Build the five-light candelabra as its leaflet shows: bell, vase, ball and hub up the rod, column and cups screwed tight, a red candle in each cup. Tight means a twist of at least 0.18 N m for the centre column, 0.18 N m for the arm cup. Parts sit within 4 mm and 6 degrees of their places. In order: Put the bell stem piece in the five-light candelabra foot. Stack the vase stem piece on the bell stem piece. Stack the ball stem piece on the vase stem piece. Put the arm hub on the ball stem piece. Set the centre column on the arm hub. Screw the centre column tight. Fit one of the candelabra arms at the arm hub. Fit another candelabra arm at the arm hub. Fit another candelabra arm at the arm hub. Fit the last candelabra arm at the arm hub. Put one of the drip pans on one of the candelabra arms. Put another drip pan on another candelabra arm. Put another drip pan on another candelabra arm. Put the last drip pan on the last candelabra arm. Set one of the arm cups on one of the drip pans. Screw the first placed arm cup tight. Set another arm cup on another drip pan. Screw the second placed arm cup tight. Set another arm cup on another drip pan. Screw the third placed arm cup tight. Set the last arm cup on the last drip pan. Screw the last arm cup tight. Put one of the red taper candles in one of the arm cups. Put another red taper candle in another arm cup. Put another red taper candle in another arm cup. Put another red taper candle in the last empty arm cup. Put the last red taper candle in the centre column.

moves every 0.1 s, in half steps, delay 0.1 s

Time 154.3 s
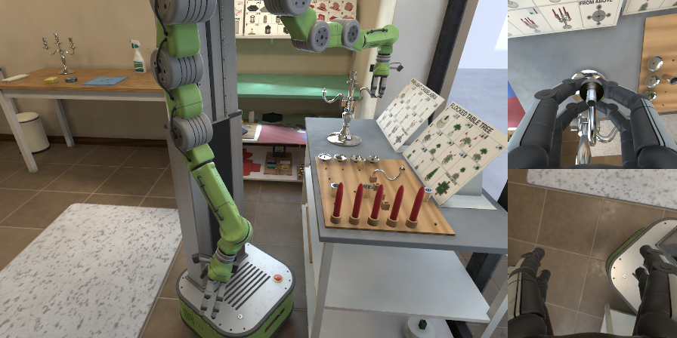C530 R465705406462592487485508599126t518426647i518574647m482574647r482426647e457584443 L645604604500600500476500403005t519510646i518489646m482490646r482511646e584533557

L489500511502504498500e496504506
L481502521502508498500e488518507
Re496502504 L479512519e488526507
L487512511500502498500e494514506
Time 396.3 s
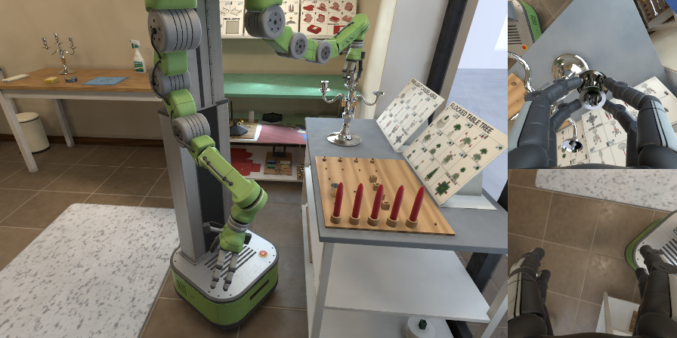C530 R475679409462592487485508599126t518426647i518574647m482574647r482426647e451595471 L625596645498600496569505572029t518522647i518477646m482478647r482522646e570556600

Re502488496 L496474500e502476502
L498448498
R498502500 L505428486500496500500
L512434469500494500500
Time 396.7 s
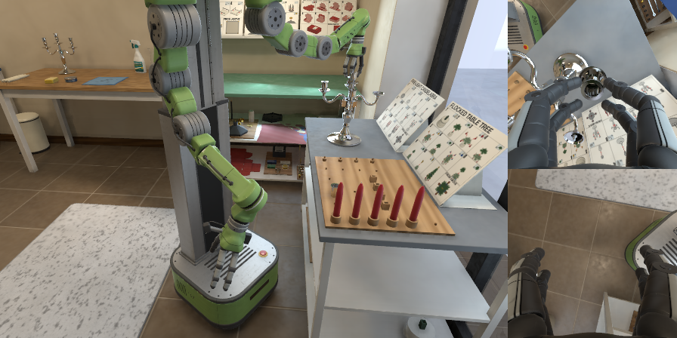C530 R475679409462592487485508599126t518426647i518574647m482574647r482426647e451593471 L625589645498600496569505572029t518522647i518477646m482478647r482522646e570551601

L528438444500494500500
L539458422500492500500
R500502498 L542478405500490500500
L535496396500490500500
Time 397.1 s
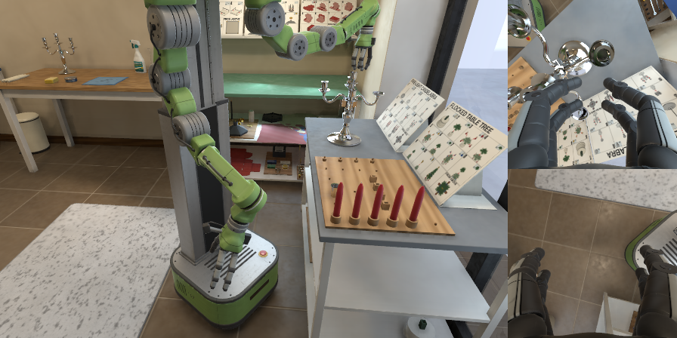C530 R475679409462592487485508599126t518426647i518574647m482574647r482426647e451594471 L632579632498600496565504576029t518522647i518478646m482478647r482522646e573542595

R498502500 L523512393500490500500
L511524392500490500500
L501532394500490500500
R498500500 L495534393498492500500
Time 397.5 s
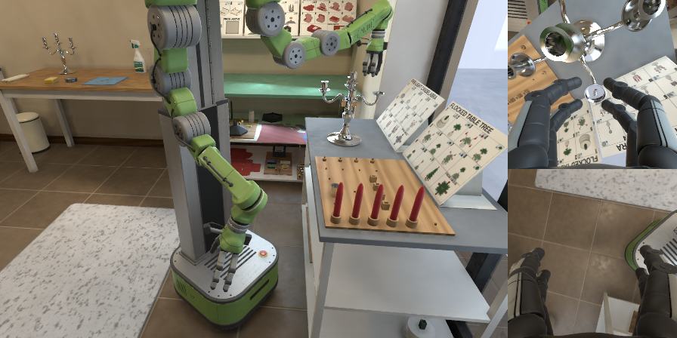C530 R475680409462592487485508599126t518426647i518574647m482574647r482426647e451594471 L637582610499600497559503580029t518522647i518478646m482478647r482522646e573544582

L487536395498490500500
R498502500 L481538397498490500500
L477542396500490502500
L475542398500492502500
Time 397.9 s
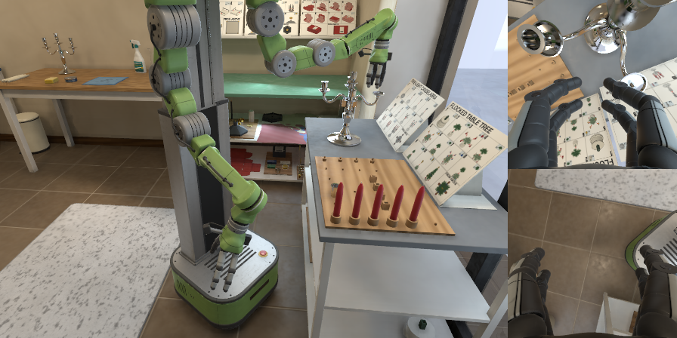C530 R475680409462592487485508599126t518426647i518574647m482574647r482426647e451594471 L635590588500600497554502584029t518522647i518478646m482478647r482522646e566552570

R498500500 L473544398498490502500
R498502500 L472544400498490500500
L470544400500490500500
L468546402500490500500
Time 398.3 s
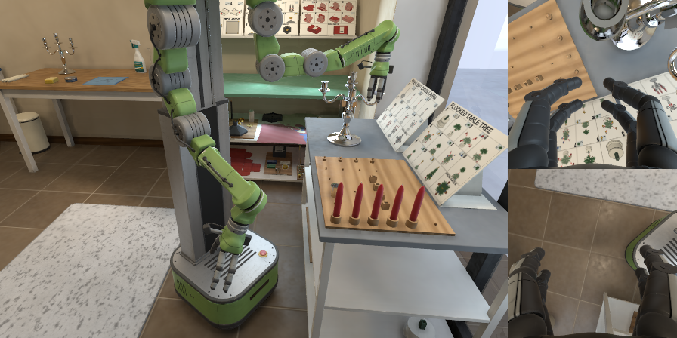C530 R475681409462592487485508599126t518426647i518574647m482574647r482426647e451594471 L630599567500600498547502588029t518522647i518478646m482478647r482522646e558560559

L468546402498490502500
R498502500 L468544402498492502500
L466544404500492500500
L464546403500490500500
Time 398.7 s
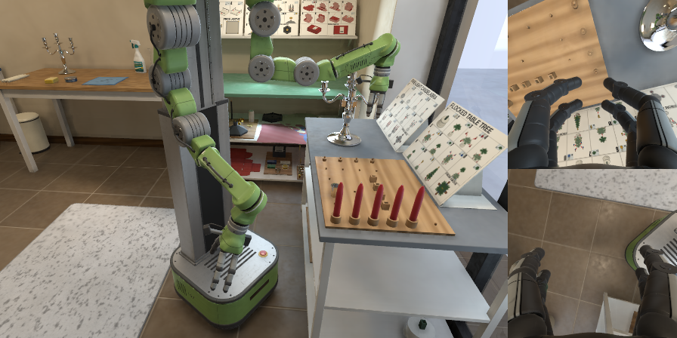C530 R475681409462592487485508599126t518426647i518574647m482574647r482426647e451594471 L623609546499600498541502591029t518522647i518478646m482478647r482522646e551566551

L462546405500490500500
R498502500 L460546405498490500500
L454546409498490500500
L450546411500490500500
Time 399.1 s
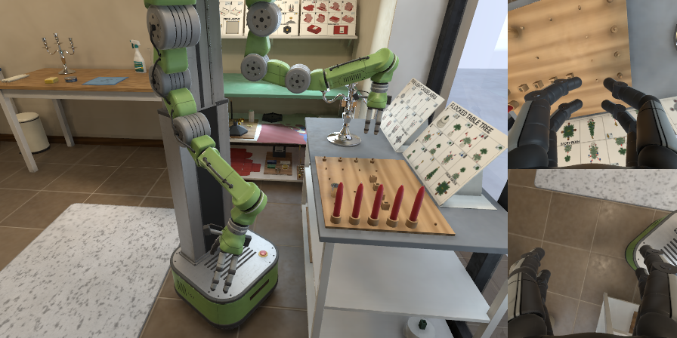C530 R475681409462592487485508599126t518426647i518574647m482574647r482426647e451594471 L616619526500600499534501594029t518522647i518478646m482478647r482522646e543572545

R498500502 L443546414500492500500
L439544418498492500500
L433544423498490502500
R500500500 L429544425500490502500
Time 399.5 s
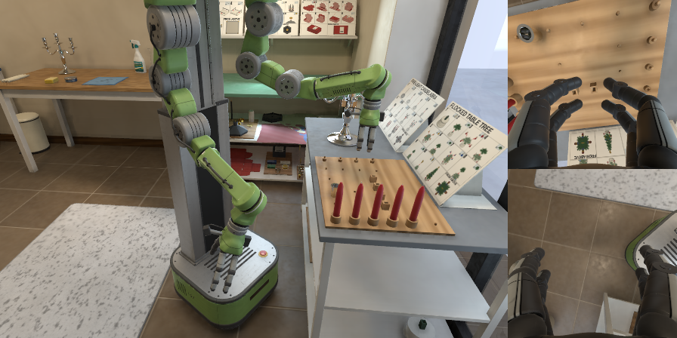C530 R475681409462592487485508599126t518426647i518574647m482574647r482426647e451594471 L604628508500600499528501596029t518522647i518478646m482478647r482522646e535576541

L425544427500490500500
R500502500 L424542431498490500500
L422542433498490502500
R498500502 L422540437500492502500
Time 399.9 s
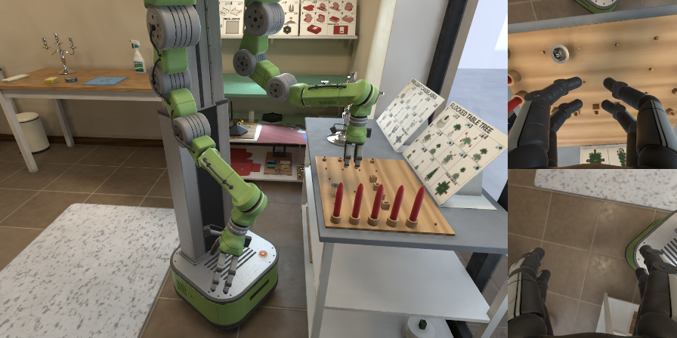C530 R475682409462592487485508599126t518426647i518574647m482574647r482426647e452594470 L588638493500600500521500598029t518522647i518478646m482478647r482522646e528579539

R498500502 L431534447500492500500
L444526462498494500500
L467514480
L488504493
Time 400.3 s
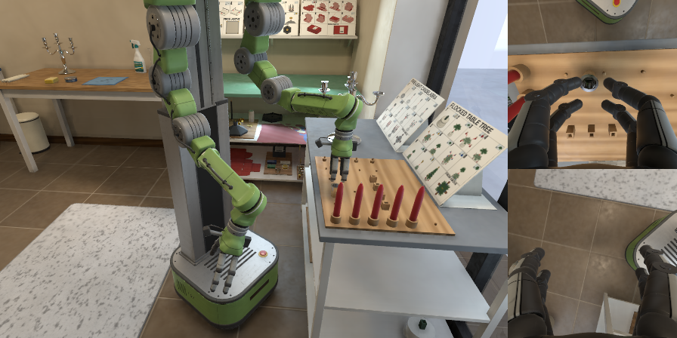C530 R475682409462592487485508599126t518426647i518574647m482574647r482426647e452594470 L575644483500600500516500599029t518522647i518478646m482478647r482522646e523581539

hold
hold
Le504462496
Le504462496
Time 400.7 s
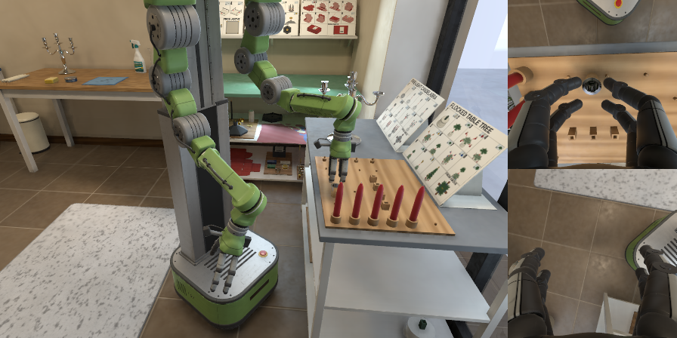C530 R475682409462592487485508599126t518426647i518574647m482574647r482426647e452594470 L575645482500600500516500599029t518522647i518478646m482478647r482522646e522581539

L500498504
R498498502 L502498504
hold
hold
hold
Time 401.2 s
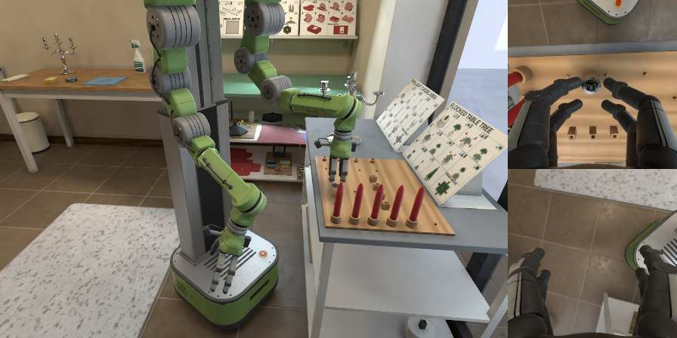C530 R475682409463592487485508599126t518426647i518574647m482574647r482426647e451594471 L575645483500600500516501599029t518522647i518478646m482478647r482522646e522581539

L500518500
L500538498t500497500i500503500m500503500r500498500
L500550498502500500500t500495500i500505500m500505500r500496500
L500548500t500495500m500505500
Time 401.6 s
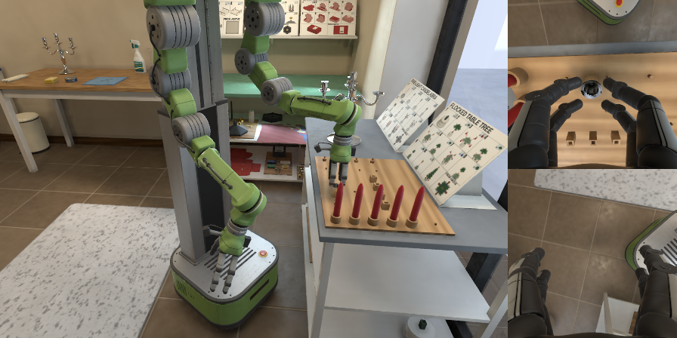C530 R475682409463592487485508599126t518426647i518574647m482574647r482426647e451594471 L575650482499600500516500599026t518521647i518479646m482479647r482521646e523582539

L500532500t500495500i500505500m500505500r500496500
Lt500495500i500505500m500505500r500496500
Lt500495500i500505500m500505500r500496500
Lt500495500i500505500m500505500r500496500
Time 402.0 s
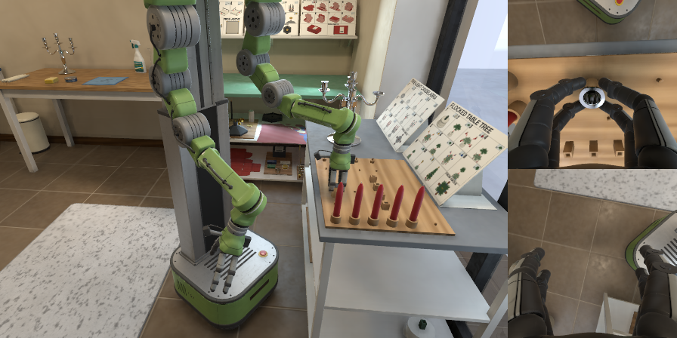C530 R475682409462592487485508599126t518426647i518574647m482574647r482426647e451594471 L576656482499600501516499599014t518514647i518484647m482485647r482517646e524584538

Lt500495500i500505500m500506500r500496500
Lt500499500i500501500m500502500r500499500
Lt500495497i500508496m500509496r500492497
Lt500490495i500515493m500516492r500485493
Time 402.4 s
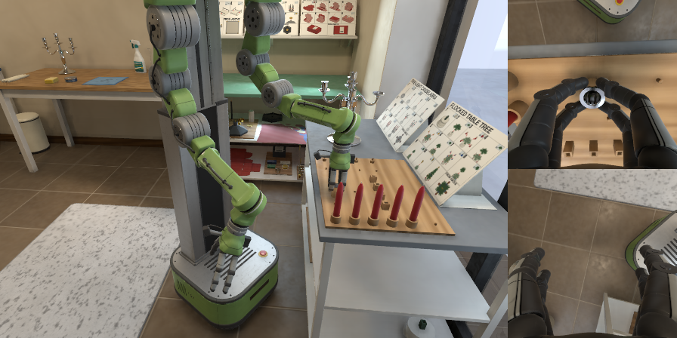C530 R475682409463592487485508599126t518426647i518574647m482574647r482426647e451594471 L576655482499600501516500599010t519512647i518487647m482487648r482515647e523584538

Lt500486493i500520491m500520490r500480491
Lm500519491
L500494502500498498500i500517492
L500472502500494500500m500517492
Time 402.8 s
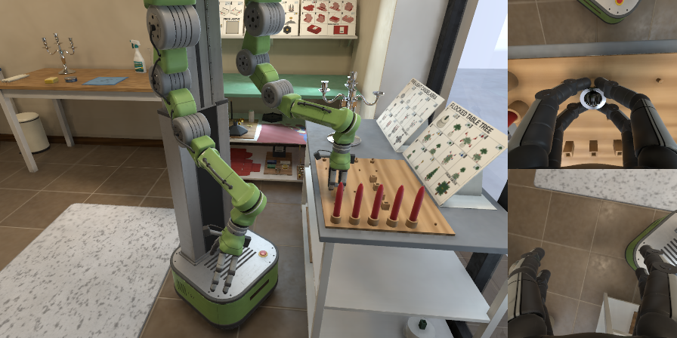C530 R475682409462592487485508599126t518426647i518574647m482574647r482426647e451594471 L576655482499600501516500599003t520510645i518490645m482491645r482511645e523584538

L504448504500486500500
L519426511500466500500
L535416520500444500500
L546416535500432500500
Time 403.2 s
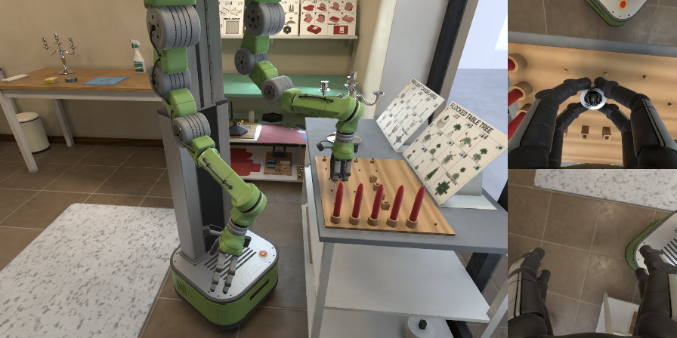C530 R475682409462592487485508599126t518426647i518574647m482574647r482426647e451594471 L578644484500600500499500600003t520510645i518490645m482491645r482511645e523581538

L551426547500430500500
L552434560500430502500
L552442567500432502500e519476509
L549450575502432500500e517488511
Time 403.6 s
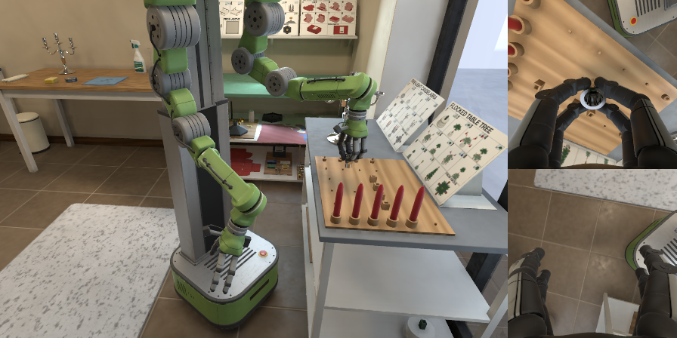C530 R475682409462592487485508599126t518426647i518574647m482574647r482426647e451594471 L589629494499600499450500587003t520510645i518490645m482491645r482511645e527573539

L549454579502430500500e519494511
L549458581502430500500e519490511
L547462583502432500500e521490513
L545464585502432500500e523490514
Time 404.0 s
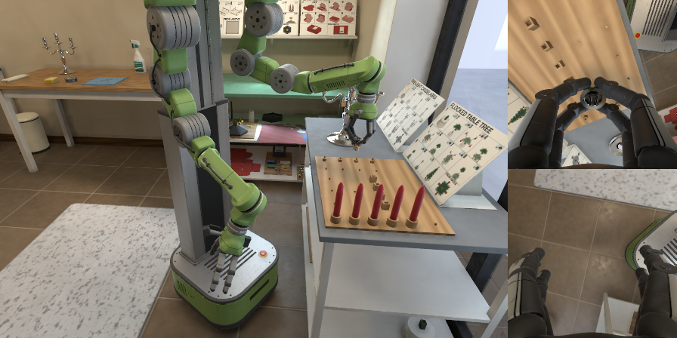C530 R475682409463592487485508599126t518426647i518574647m482574647r482426647e451595471 L599620510499600500415500552003t520510645i518490645m482491645r482511645e530571542

L544466587502430500500e525492514
L544468589502430500500e527486516
L542470589500432498500e529486518
L542468589502432498500e535486518
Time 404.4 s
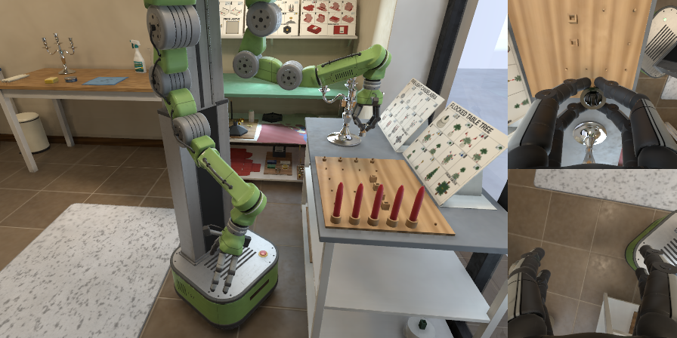C530 R475682409462592487485508599126t518426647i518574647m482574647r482426647e451594471 L609613528499600499400499504003t520510645i518490645m482491645r482511645e536569545

L540470589502430500500
L542468589502430500500
L540470589500432498500
L540468587500432498500
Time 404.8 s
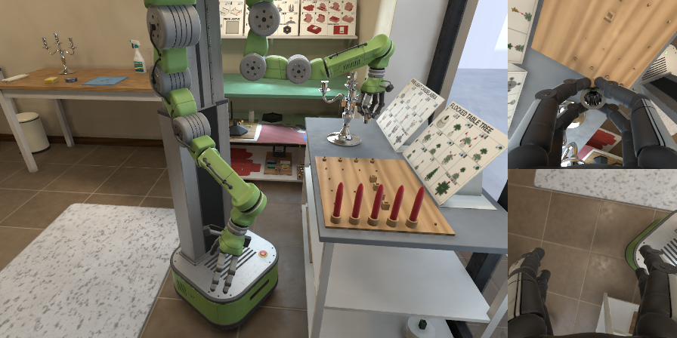C530 R475682409463592487485508599126t518426647i518574647m482574647r482426647e451594471 L618607547499600499410499456003t520510645i518490645m482491645r482511645e543564550

L538468589502430498500
L538466589502430498500
L536466589502432500500e544468535
L534464588500432500500
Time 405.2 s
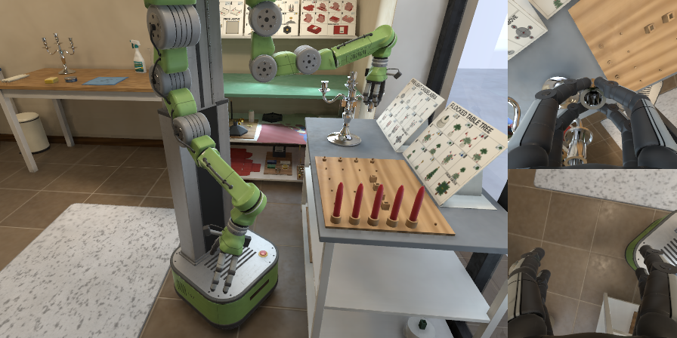C530 R475682409463592487485508599126t518426647i518574647m482574647r482426647e451594471 L627601565499600499443499418003t520510645i518490645m482491645r482511645e551556556

L534462590502432498500
L532462590502432498500
L532462588502430498500e541466543
L532462588502430498500e545476545
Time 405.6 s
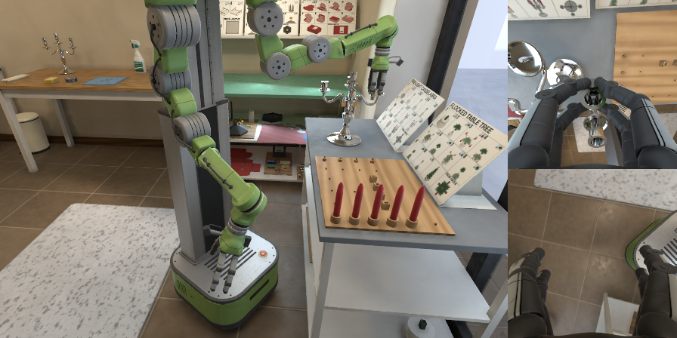C530 R475682409462592487485508599126t518426647i518574647m482574647r482426647e451594471 L634594584499600499489499401003t520510645i518490645m482491645r482511645e561548564

L530464586502434498500e543474545
Re500498500 L527466574502444498500e537474541
Re502494498 L520474557502456498500e530482532
L510484531502474498500e517494517
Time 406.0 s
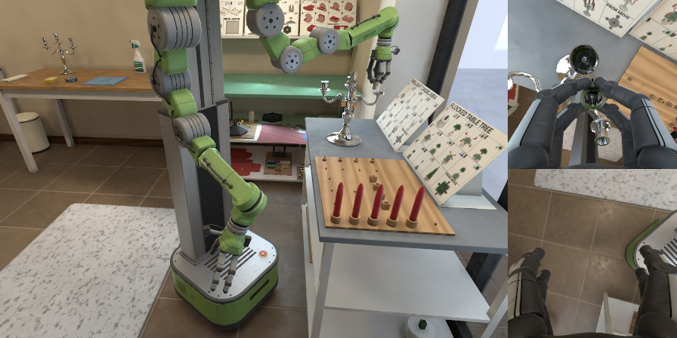C530 R475682409463592487485508599126t518426647i518574647m482574647r482426647e451595471 L641587601499600499534500406003t520509645i518490645m482491645r482511645e570541574

L501492508
hold
hold
hold
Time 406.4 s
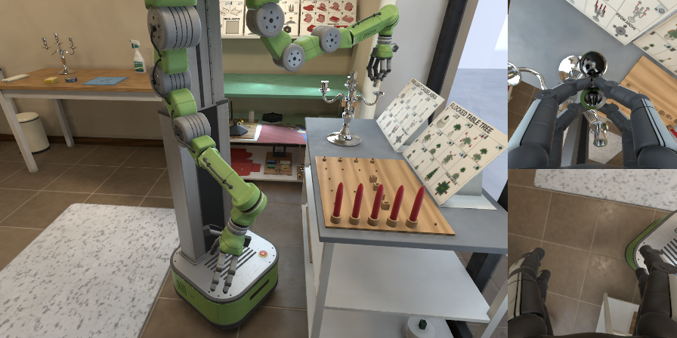C530 R475682409462592487485508599126t518426647i518574647m482574647r482426647e451594471 L642586604500600500541500409003t520509645i518490645m482491645r482511645e572540576

hold
hold
L496498498
hold
R498500500
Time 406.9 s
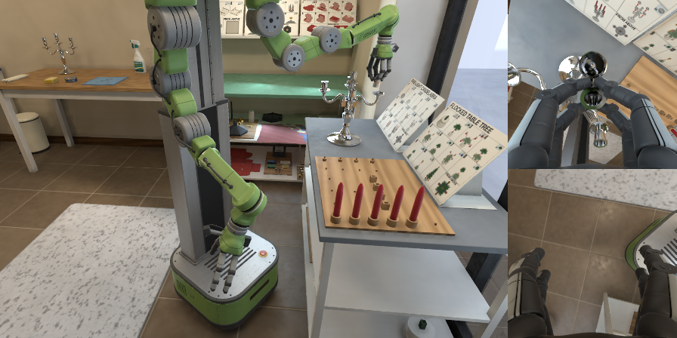C530 R475682409462592487485508599126t518426647i518574647m482574647r482426647e451594471 L642586604500600500540500409003t520509645i518490645m482491645r482511645e572540576

hold
hold
L514504507
L529514514
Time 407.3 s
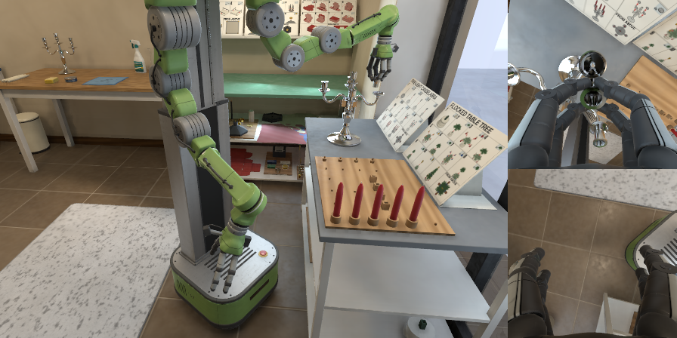C530 R475682409462592487485508599126t518426647i518574647m482574647r482426647e451594471 L642586603500600500540500409003t520509645i518490645m482491645r482511645e572540576

L531522516502500502500
L523524512
L510516505
hold
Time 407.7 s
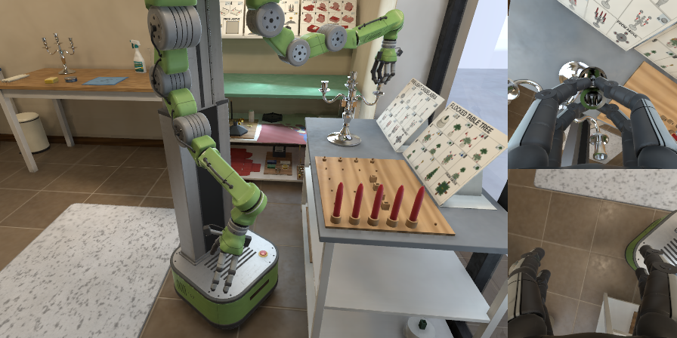C530 R475682409462592487485508599126t518426647i518574647m482574647r482426647e451594471 L648591606498600500540501409003t520509645i518490645m482491645r482511645e578539578

L496496500
L496496500
hold
L498504500
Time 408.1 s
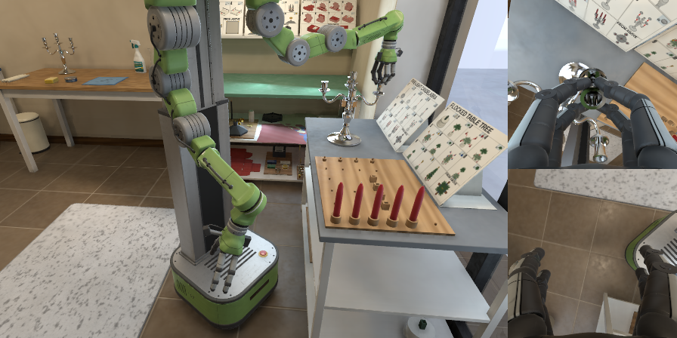C530 R475682409463592487485508599126t518426647i518574647m482574647r482426647e451594471 L648591606499600501540501409003t520509645i518490645m482491645r482511645e578540578

L498506502
L496512500
L494516500
L494512500
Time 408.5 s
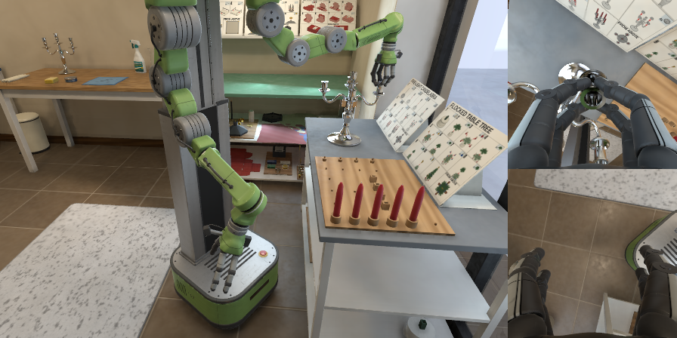C530 R475682409462592487485508599126t518426647i518574647m482574647r482426647e451594471 L648593606499600501540501409003t520509645i518490645m482491645r482511645e578541578

hold
L496500500
hold
L496500500500504500500
L496500500500522500500
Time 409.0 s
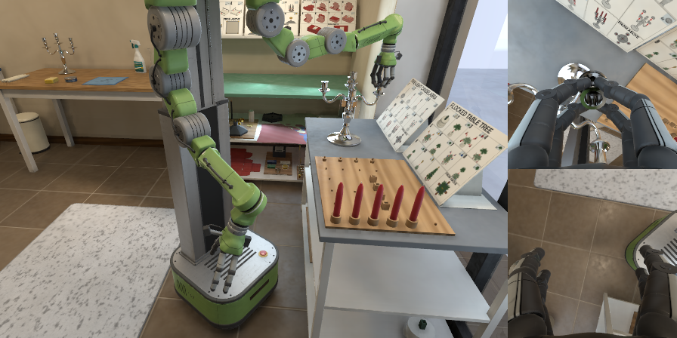C530 R475682409462592487485508599126t518426647i518574647m482574647r482426647e451594471 L648594606499600501540501408003t520510645i518491645m482492645r482511645e578542578

L496500500500546500500
Re500498500 L496500500498576500500e504518502
L496500500498600502500
L496500502500612502500
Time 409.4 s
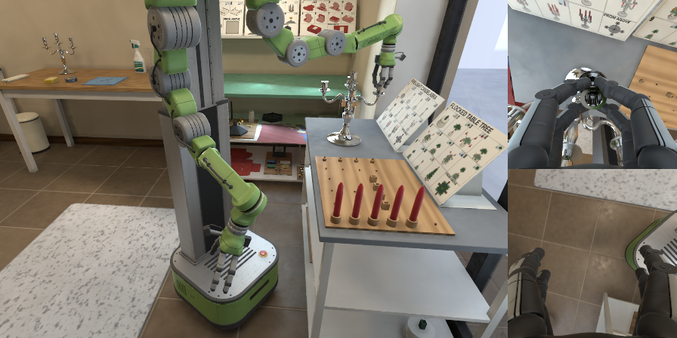C530 R475682409462592487485508599126t518426647i518574647m482574647r482426647e451594471 L648594606499600500501500400003t520509645i518490645m482492645r482511645e578544578

L496500502500614502500
L494500502498614502500
L494500500498614502500
L494500502498616500500
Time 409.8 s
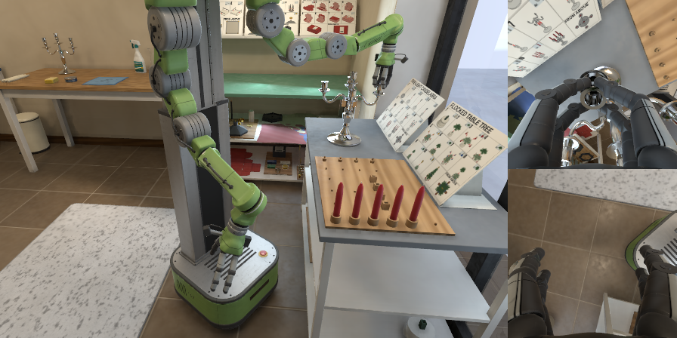C530 R475682409462592487485508599126t518426647i518574647m482574647r482426647e451594471 L649594606498600501428499431003t520509645i518490645m482492645r482511645e579547578

L494500500498616502500
L494500502500614502500
L494502502500614502500
L494502502498614502500
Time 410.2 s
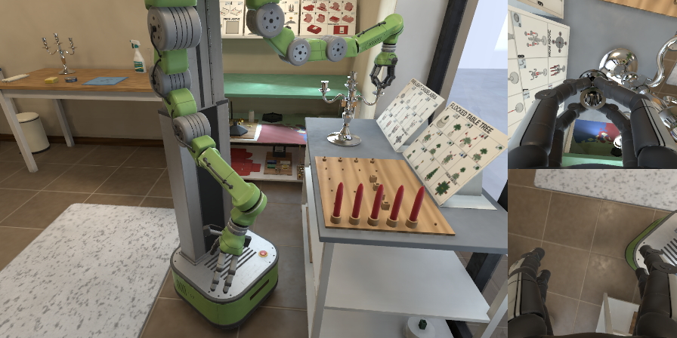C530 R475682409462592487485508599126t518426647i518574647m482574647r482426647e451594471 L649594606498600501400498506003t520509645i518490645m482492645r482510645e579549579

L494502502498614502500
L494502502498614502500
L494500502500616502500
L494500502500614500500
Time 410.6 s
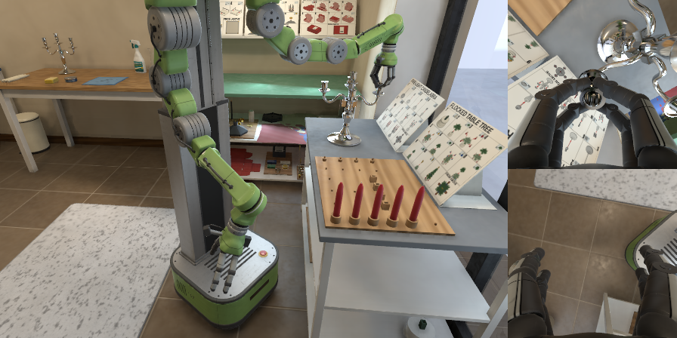C530 R475682409462592487485508599126t518426647i518574647m482574647r482426647e451594471 L649594606498600501436498577002t520508645i518490645m482492645r482510645e580552579

L494502500500614500500
L494502500500614502500
L494502500500614502500
L496502502498614502500
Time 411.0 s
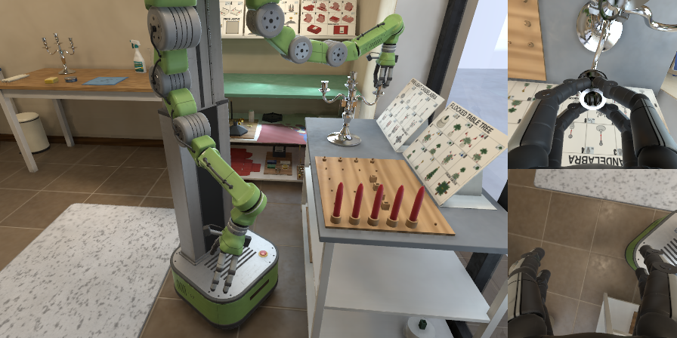C530 R475682409462592487485508599126t518426647i518574647m482574647r482426647e451594471 L648594606498600502512499599002t520508645i518490645m482492645r482510645e581554579

L496502502498616502500
L494500502498614500500
L494500500498614500500r500485493
L494500500500614500500t499495497i500510495m500509495r500490495
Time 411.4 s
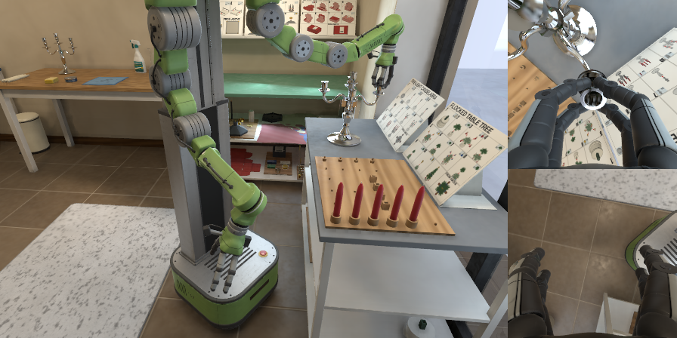C530 R475682409462592487485508599126t518426647i518574647m482574647r482426647e451594471 L649595606499600501581500559002t520508645i518490645m482492645r482511645e581556579

L494500500500604500500t499504500i500499499m500497499r500501499
L496500500500548500500t499510501i500491501m500489501r500508501
L496498502500480500500t499510502i500489502m500487502r500509502
L496498500500428500500t498510502i500488502m500487503r500509502
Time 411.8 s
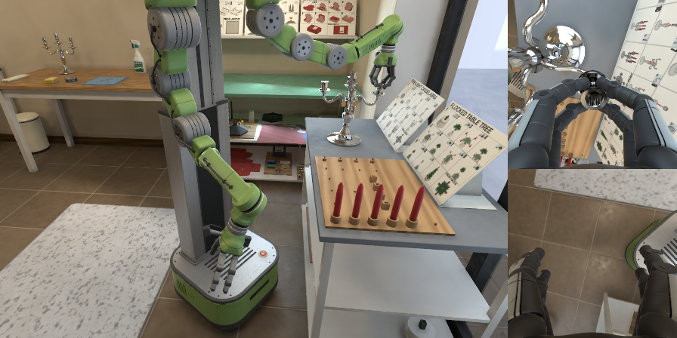C530 R475682409462592487485508599126t518426647i518574647m482574647r482426647e451594471 L648595606499600501599501512012t519515645i518487645m482487645r482515645e581557579

L496496500502400498500t499505501i500494501m500494501r500505501
L498496498502388498500t499501500i500499500m500499500r500501500
L498496498502386498500t500499500i500501500m500501500
L496496500500388498500
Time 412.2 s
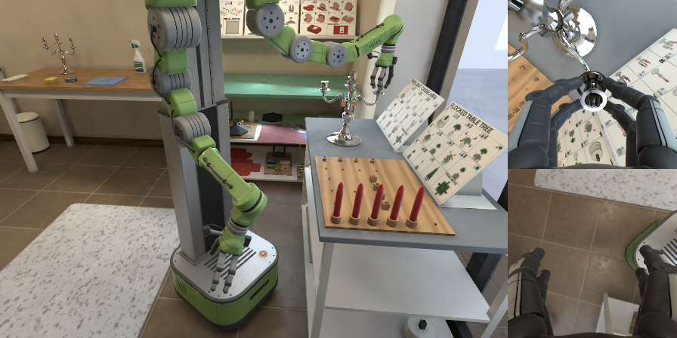C530 R475682409462592487485508599126t518426647i518574647m482574647r482426647e451594471 L648595606499600502568500574027t518521647i518479646m482479646r482521647e581556579

L496496500500386498500
L496496500502386500500
L496496500502386500500
L498496500502386498500
